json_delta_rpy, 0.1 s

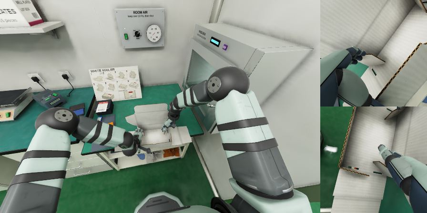R 478 -161 900, -33 -43 -84, 51 67 -54, 25, tips 47 87 63, 22 121 81, 4 129 86, -15 122 82. L 474 58 837, 11 -2 -99, -98 16 -11, 81, tips 13 31 89, 18 -110 90, 3 -110 91, -10 -111 88. Base. Camera 133 -13 1492, 69 -12 -71, -17 -99 0

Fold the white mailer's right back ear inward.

{"right": {"position": {"x": -0.6, "y": 1.0, "z": -6.8}, "rotation": {"roll": -0.1, "pitch": 0.1, "yaw": 0.2}}}
